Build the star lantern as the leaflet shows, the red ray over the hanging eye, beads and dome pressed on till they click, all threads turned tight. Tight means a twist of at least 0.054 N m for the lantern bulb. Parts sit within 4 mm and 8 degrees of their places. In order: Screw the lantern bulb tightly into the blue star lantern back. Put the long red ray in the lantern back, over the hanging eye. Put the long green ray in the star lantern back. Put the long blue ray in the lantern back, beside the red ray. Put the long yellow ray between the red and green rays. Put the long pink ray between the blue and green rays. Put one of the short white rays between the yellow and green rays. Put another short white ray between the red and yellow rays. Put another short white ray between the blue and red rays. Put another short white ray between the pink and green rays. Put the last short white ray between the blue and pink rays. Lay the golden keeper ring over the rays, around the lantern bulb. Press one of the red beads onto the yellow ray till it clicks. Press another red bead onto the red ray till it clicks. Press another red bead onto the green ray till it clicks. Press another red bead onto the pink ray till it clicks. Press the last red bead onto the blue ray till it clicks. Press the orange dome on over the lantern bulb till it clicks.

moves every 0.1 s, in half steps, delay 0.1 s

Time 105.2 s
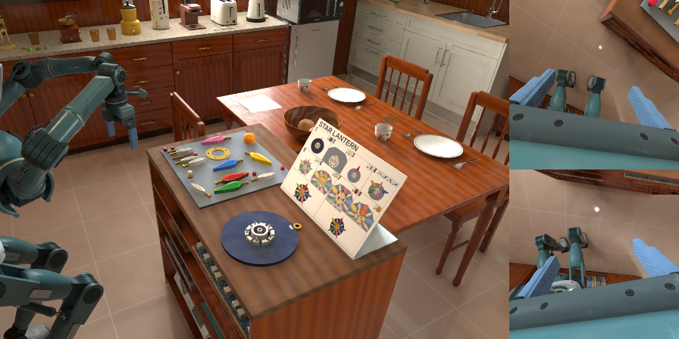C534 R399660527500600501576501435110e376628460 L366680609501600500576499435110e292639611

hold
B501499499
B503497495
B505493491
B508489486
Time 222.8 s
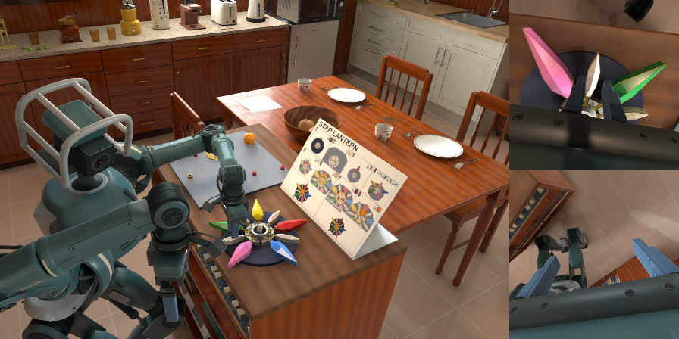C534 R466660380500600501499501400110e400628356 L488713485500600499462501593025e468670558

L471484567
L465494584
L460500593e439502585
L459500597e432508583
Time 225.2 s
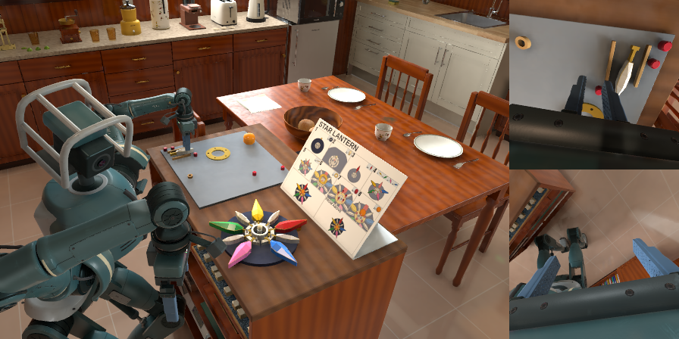C534 R466660380500600501499501400110e399628356 L434711609500600499462501592025e362670593

L482524543e489494493
L489518524e498506499
Le498504499
L499502502
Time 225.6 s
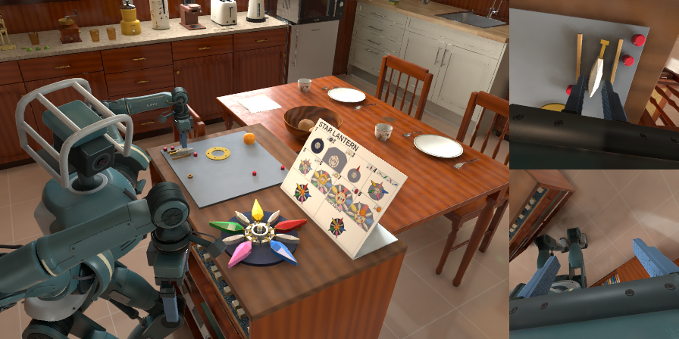C534 R466660380500600501499501400110e399628356 L431715618501600499461501592025e360669592

hold
hold
L502514501
L502528501500502500500
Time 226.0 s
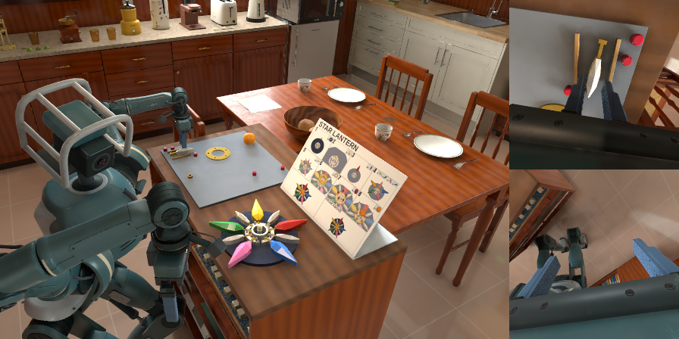C534 R466660380500600501499501400110e399628356 L431716618501600499461501592025e360669592

L500534500
L500532500
L501524498500498500500
L501514498
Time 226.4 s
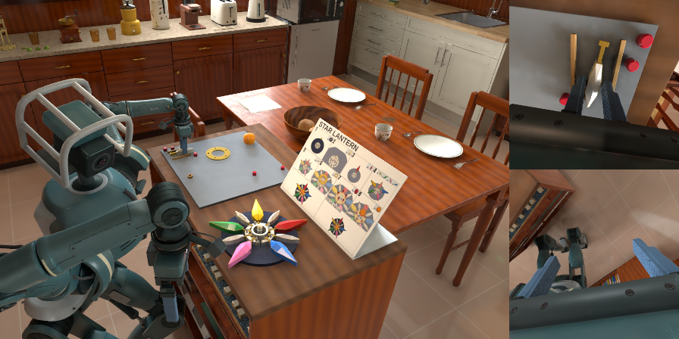C534 R466660380500600501499501400110e399628356 L431723618500600499462501592025e360670592

hold
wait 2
L500500500500500500475
hold
hold
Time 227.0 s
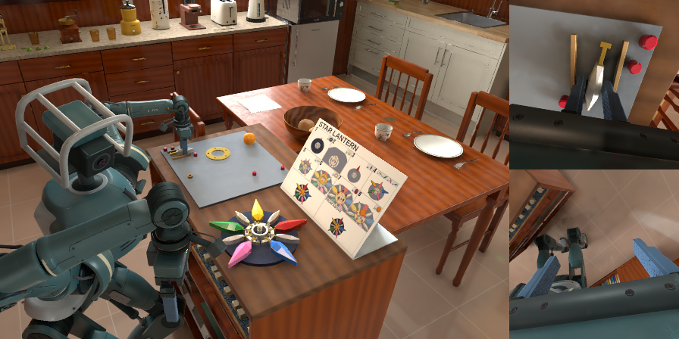C534 R466660380500600501499501400110e399628356 L431724617501600499461501592020e360670592

hold
hold
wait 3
L500490500
L500476500
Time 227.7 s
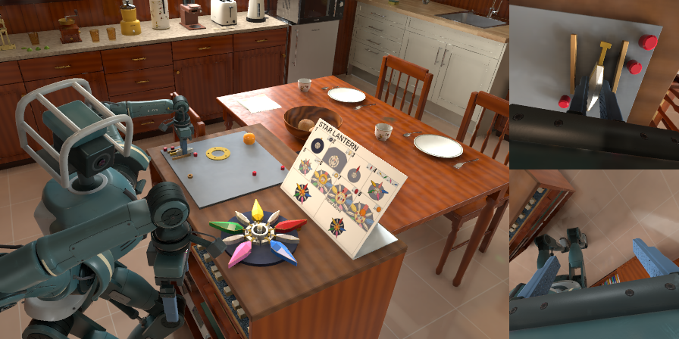C534 R466660380500600501499501400110e399628356 L431723617500600499461501592017e360670592

L501456498
L504440495500502500500e505500504
L512444480500508500500
L520458464500514500500e512484503
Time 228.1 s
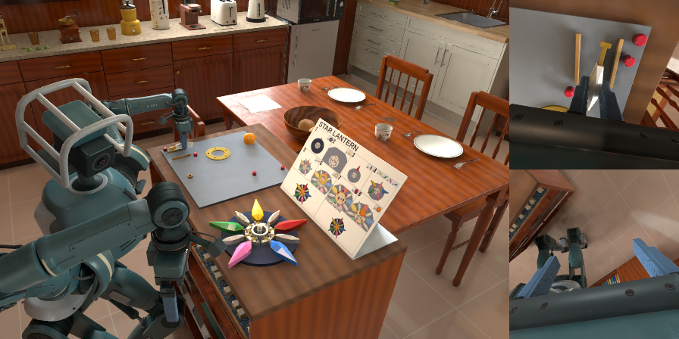C534 R466660380500600501499501400110e399627356 L432713616501600500463501593017e361669592

L530478442500522500500e516476502
L542492424500528500500
L547498413498530499500
L550500410498532499500
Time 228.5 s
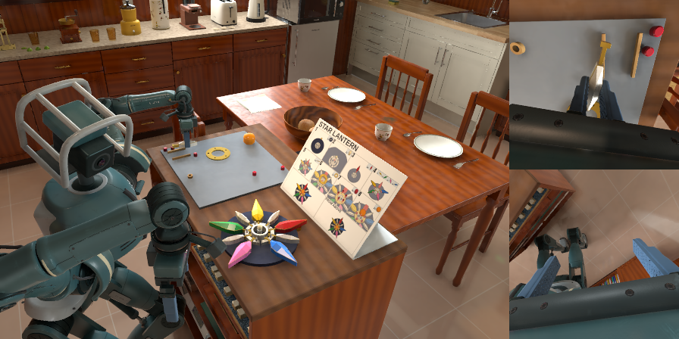C534 R466660380500600501499501400110e399628356 L439708602501600500480500598017e366667594

L550500408500534500500
L550500408500534500500
L550502408498534499500
L550502408498534499500
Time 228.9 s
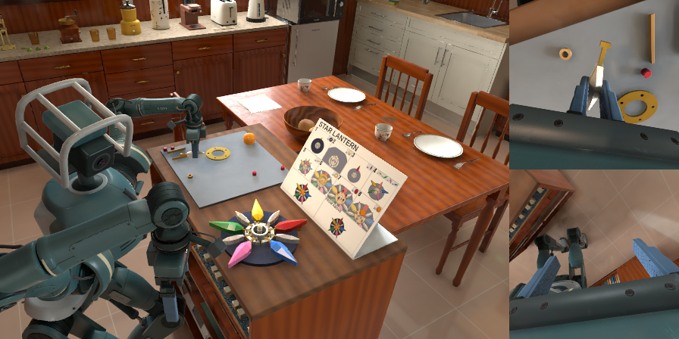C534 R466660380500600501499501400110e399628356 L450708582501600500506500600017e381670600

L551500406498534499500
L551500406500534500500
L550500408500534500500e638562495
L550500408500534500500e636548479
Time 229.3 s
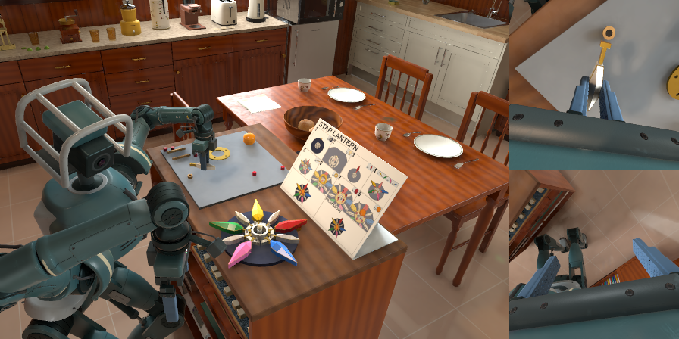C534 R466660380500600501499501400110e399627356 L461709561500600500532500595017e409683602

L551502406498534499500e623526469
L553500407498534499500e613504460
L551500406500536500500e604488454
L549500406500536500500e592474453
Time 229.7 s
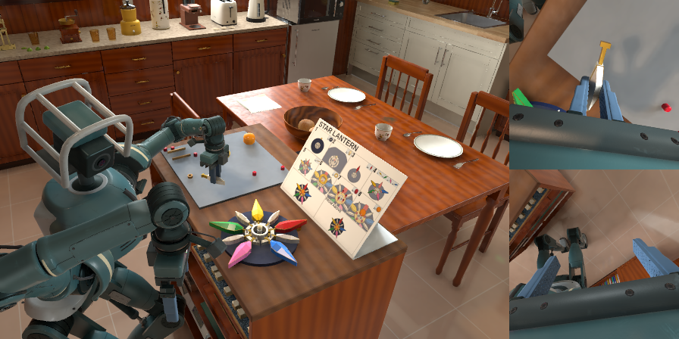C534 R466660380500600501499501400110e399628356 L473708540500600499556501583017e435685594

Re500500500 L550500408498534499500e581464448
L550500408498534499500e571458445
L550500408498534499500e565448439
L551500406498534499500e563454430
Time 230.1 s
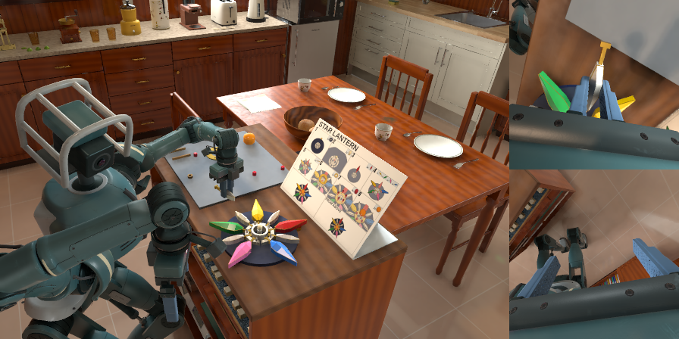C534 R466660380500600501499501400110e399628356 L484708519499600500576501564017e453675581

L551500406499534498500e558460425
L550502408499534498500e553470421
L550502408498534499500
L553502407498534499500
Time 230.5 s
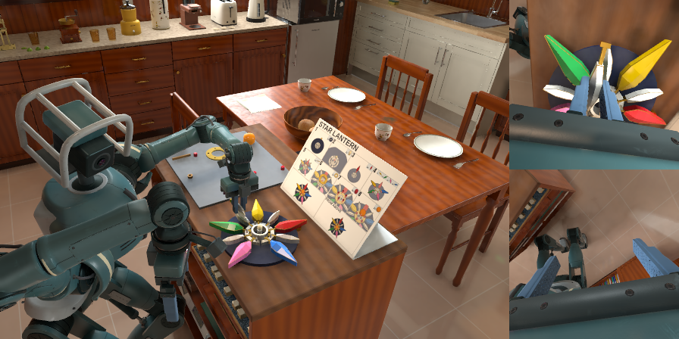C534 R466660380500600501499501400110e399628356 L495708499500600501591500542017e465669562

L553500407498534499500
L548502409498532499500
L542506422498528499500
L536510437498524499500
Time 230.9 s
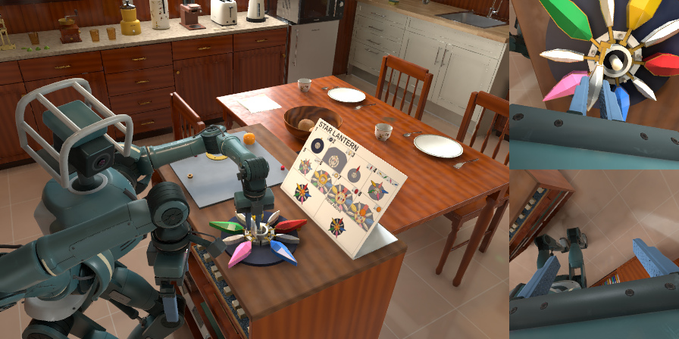C534 R466660380500600501499501400110e399628356 L506709478500600501598500518017e473668541

L524512457496516499500
L515512475498510499500
L507506489
hold
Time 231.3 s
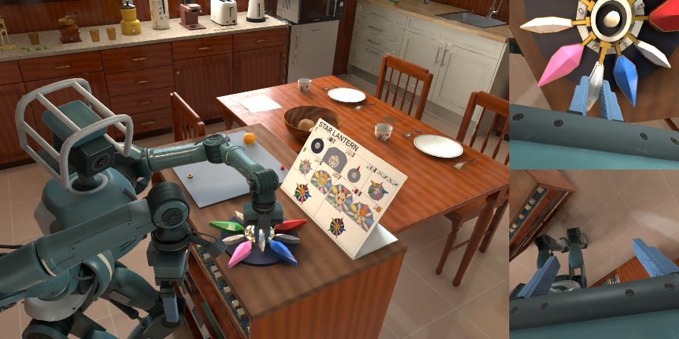C534 R466660380500600501499501400110e399628356 L511711470500600500600500507017e474669534

hold
hold
hold
L500512500
L500526500
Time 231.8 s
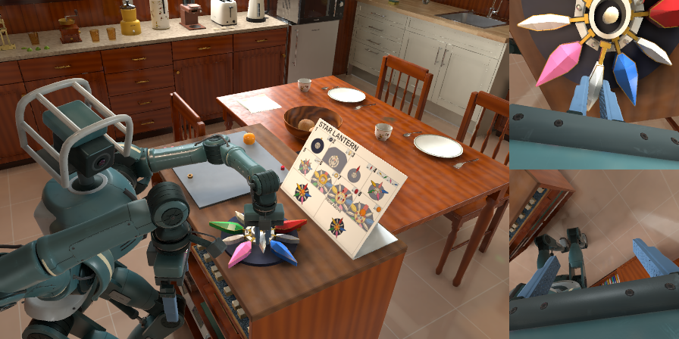C534 R466660380500600501499501400110e399628356 L511711470500600500600500507017e474670534

L502534501500502500500
L502536501
L500532500
L498524499
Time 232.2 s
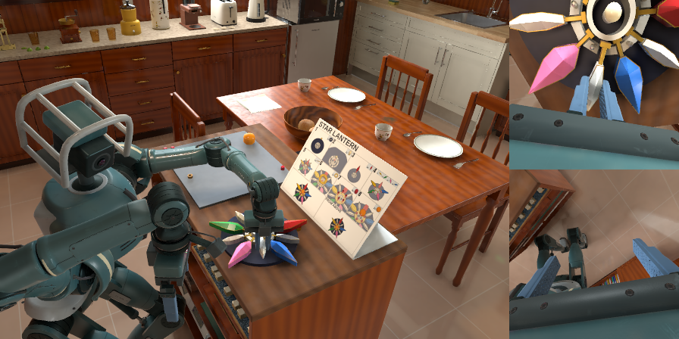C534 R466660380500600501499501400110e399628356 L511719470500600500600500506017e475674535

L499518502
L499516502
L500512500
L500508500
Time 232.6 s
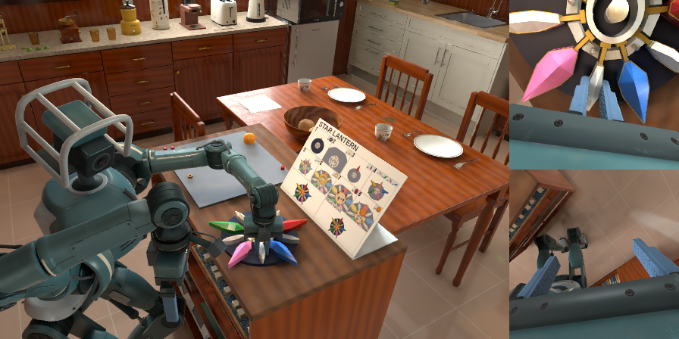C534 R466660380500600501499501400110e399628356 L511723470500600500600500506017e475675536

L500504500
hold
hold
L500504500499500502513
hold
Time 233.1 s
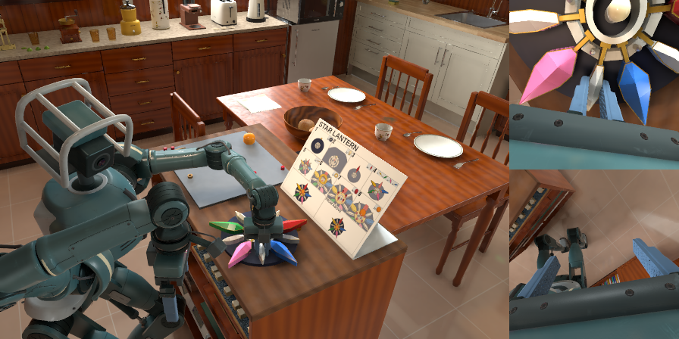C534 R466660380500600501499501400110e399628356 L511723470500600500600500507020e475676536

hold
hold
L500490500
L500476500
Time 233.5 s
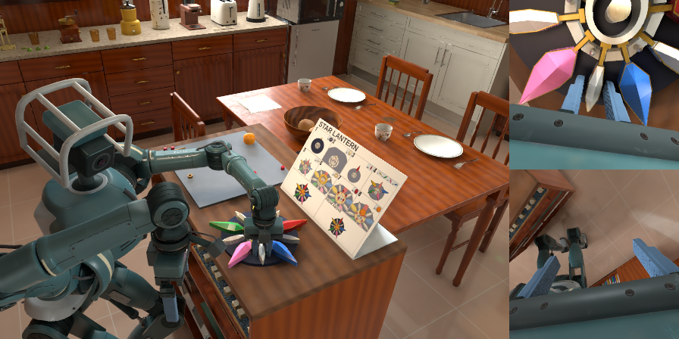C534 R466660380500600501499501400110e399628356 L511723470499600500600501507030e475675536

L500468500
L500468500
L500474500
hold
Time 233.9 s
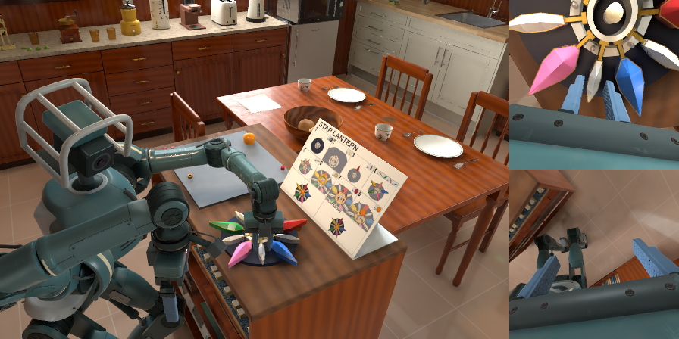C534 R466660380500600501499501400110e399628356 L511716470499600500600501507030e475672535

hold
hold
hold
L498490508500500500540
L495480519500500500540
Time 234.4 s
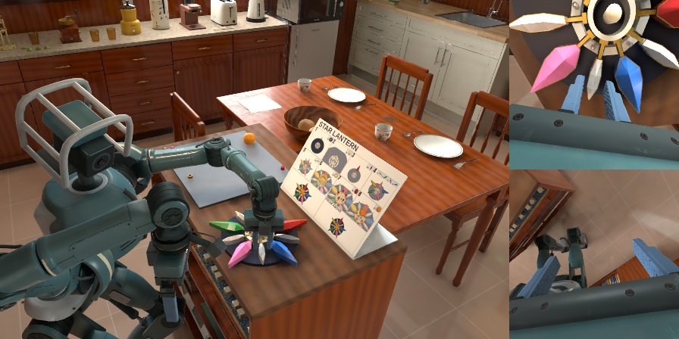C534 R466660380500600501499501400110e399628356 L511715471499600500600501506033e475672536

L489474539500498500540
L484474558500498500540
L479482577500500500540
L474492588500500500540
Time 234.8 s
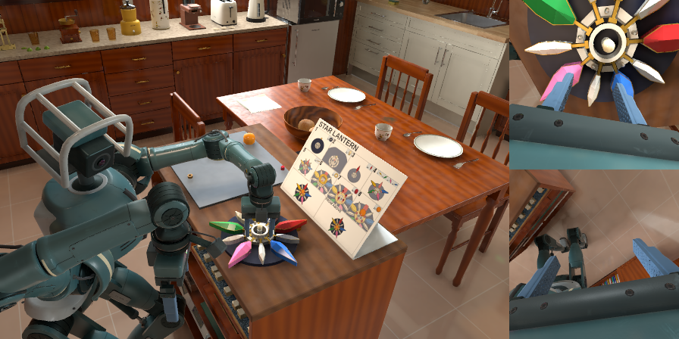C534 R466660380500600501499501400110e399628356 L507710483500600500600500507069e472670548

L472498594500500500540
L472500596500500500532
L471500598
L471500598e450500577
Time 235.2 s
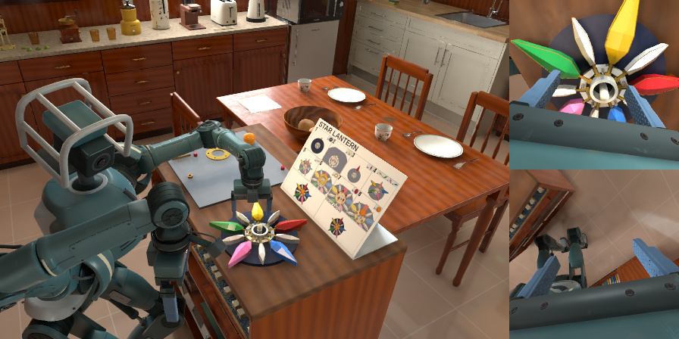C534 R466660380500600501499501400110e399628356 L501710504501600499600499507105e463672568

L472500596
L472500596
L471500598
L471500598
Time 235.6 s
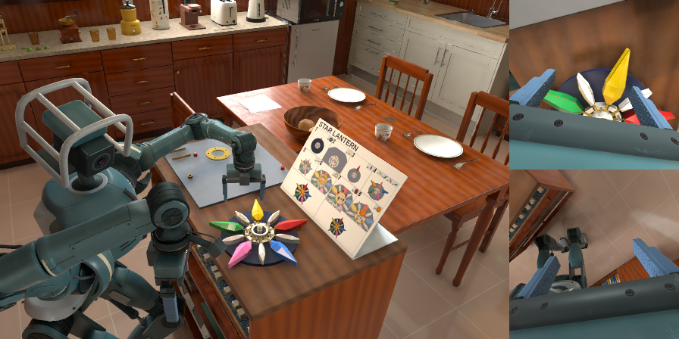C534 R466660380500600501499501400110e399628356 L494710526501600499600499507110e449673584

L472500596
L472500596
L472500596
L472500596
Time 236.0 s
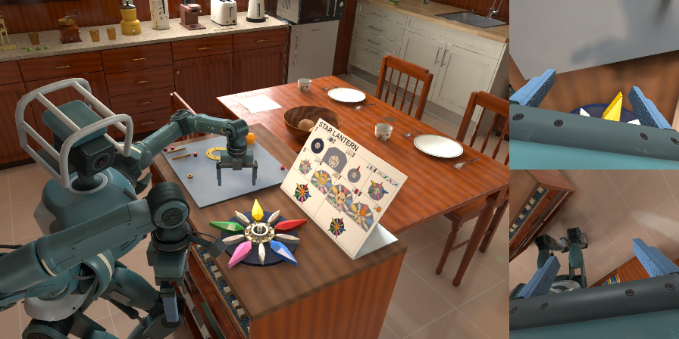C534 R466660380500600501499501400110e399628356 L488710548501600499600499507110e433676595

L472500596
L472500596
L473500596
L473500598
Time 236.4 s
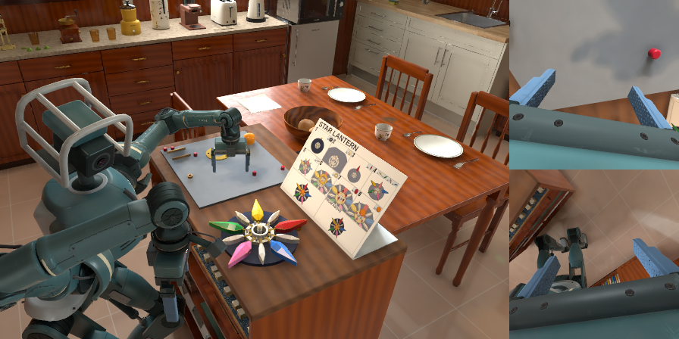C534 R466660380500600501499501400110e399628356 L481710569501600499600499507110e417679601

L471500598
L472500596
L472500596
L472500596
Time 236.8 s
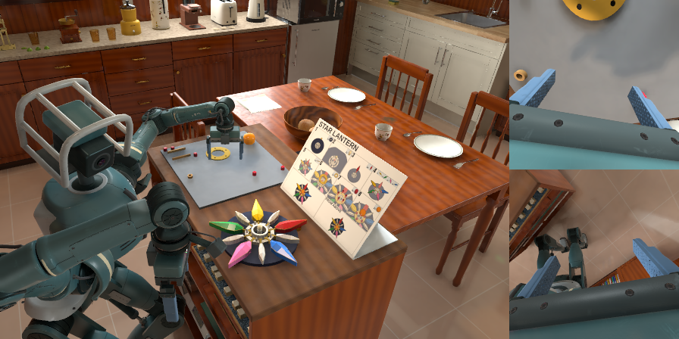C534 R466660380500600501499501400110e399628356 L475710591501600500600499507110e405681603

L472502594
L473508590
L476516579
L481522563
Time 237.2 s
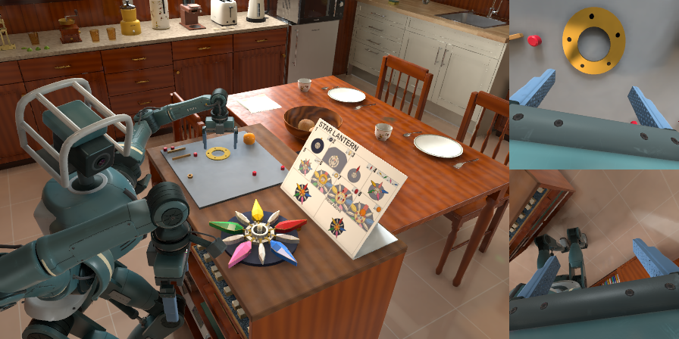C534 R466660380500600501499501400110e399628356 L469712611501600500600499507110e398681603

L488522542
L493516525
L497508512e499506502
Le501506502
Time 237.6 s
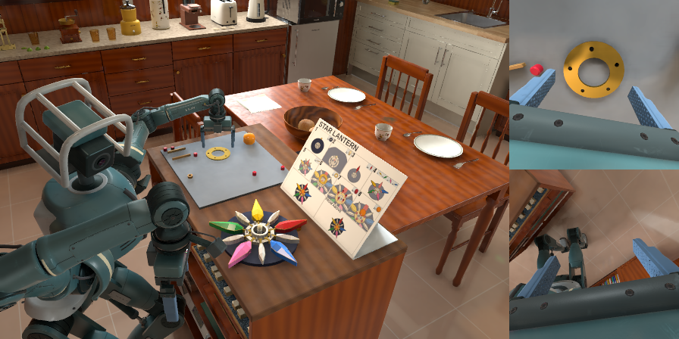C534 R466660380500600501499501400110e399628356 L467715618501600500600499507110e396682603

hold
hold
L501516498
L500532500
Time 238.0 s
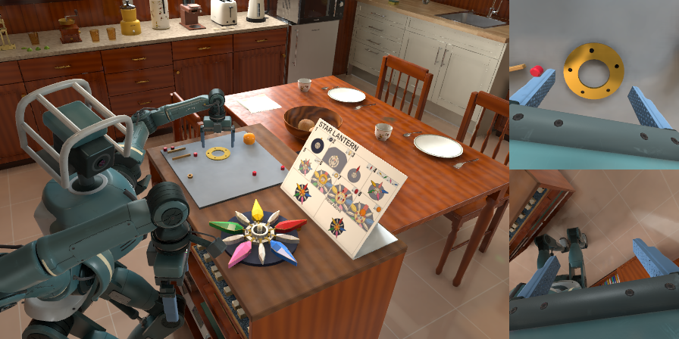C534 R466660380500600501499501400110e399628356 L467716617501600500600499507110e396682603

L498536499
L500534500
L500526500
L500514500
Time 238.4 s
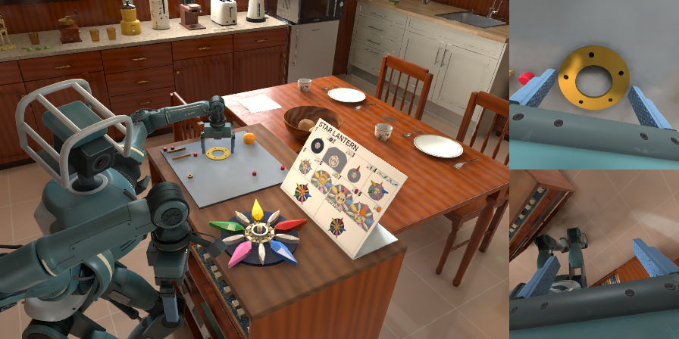C534 R466660380500600501499501400110e399628356 L467724617501600500600499507110e394682603

hold
hold
hold
L500502500499500502460
L500502500499500502460
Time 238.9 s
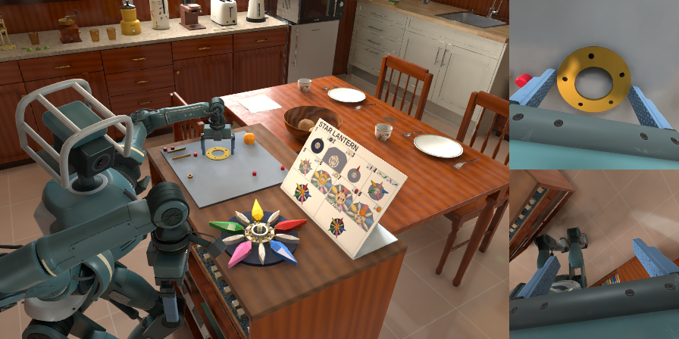C534 R466660380500600501499501400110e399628356 L467724617501600500600499507109e394682603

L500502500500500500460
L500502500500500500490
L500502500499500502490
L500502500500500500490
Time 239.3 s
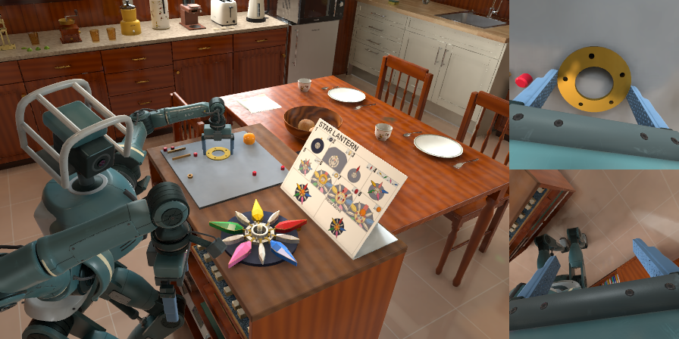C534 R466660380500600501499501400110e399628356 L467724617500600500600500507103e394682603

hold
hold
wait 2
L500492500
L500478500
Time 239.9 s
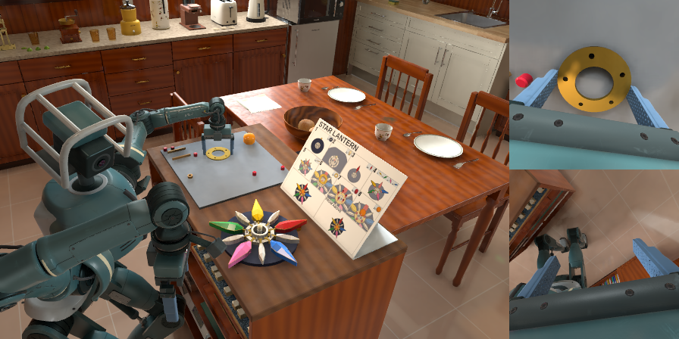C534 R466660380500600501499501400110e399628356 L467724617501600500600499507103e394682603

L501454498
L504438493
L508444477
L513458460
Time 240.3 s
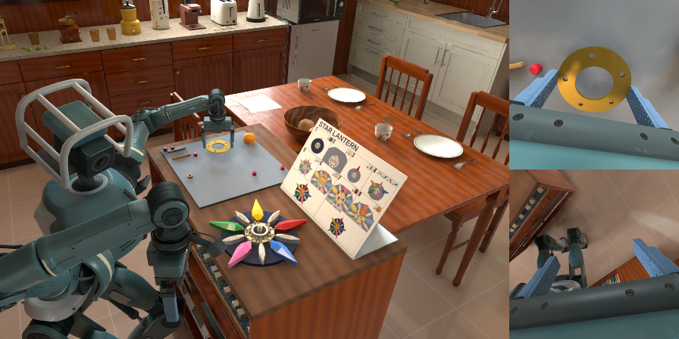C534 R466660380500600501499501400110e399628356 L468712615501600500600499507103e397682603

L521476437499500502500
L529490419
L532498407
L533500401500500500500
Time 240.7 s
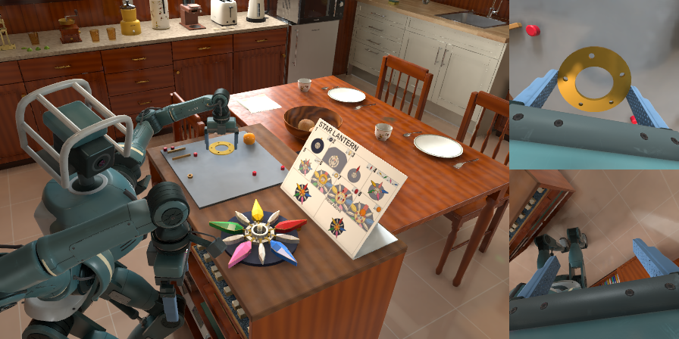C534 R466660380500600501499501400110e399628356 L474709598500600500600500507103e404681603

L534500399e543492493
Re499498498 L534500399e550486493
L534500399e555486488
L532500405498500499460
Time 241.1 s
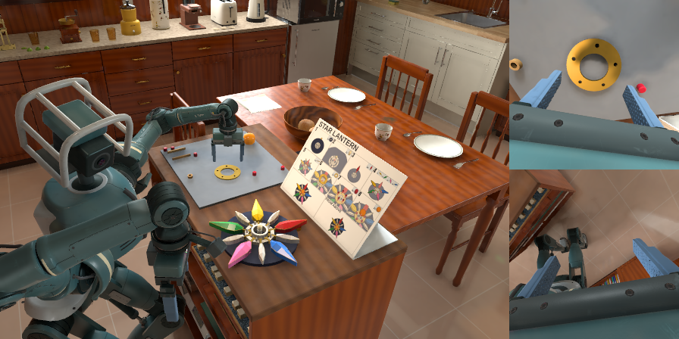C534 R466660380500600501499501400110e399628356 L481709575500600500600500508093e415679601

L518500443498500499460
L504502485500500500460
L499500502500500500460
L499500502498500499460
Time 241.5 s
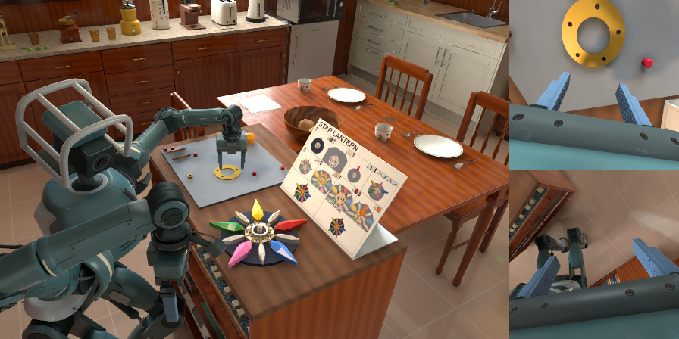C534 R466660380500600501499501400110e399628356 L483709568500600500600500508061e420678600

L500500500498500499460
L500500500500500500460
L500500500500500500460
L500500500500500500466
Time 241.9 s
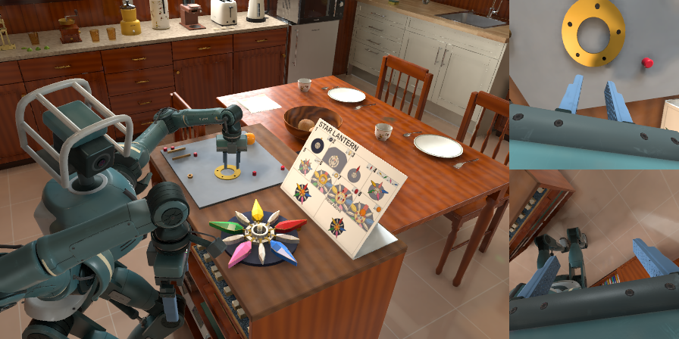C534 R466660380500600501499501400110e399628356 L484709568500600500600500508025e420678600

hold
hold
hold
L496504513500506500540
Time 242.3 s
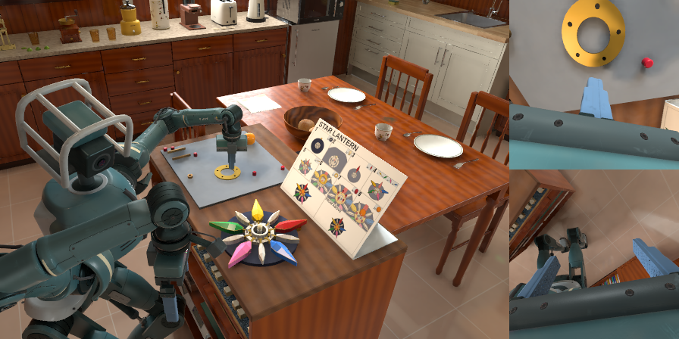C534 R466660380500600501499501400110e399628356 L483709568500600500600500508000e420678600

L490508528500512500540
L483516547500518500540
L480524559500524500540
L482524551500522500540
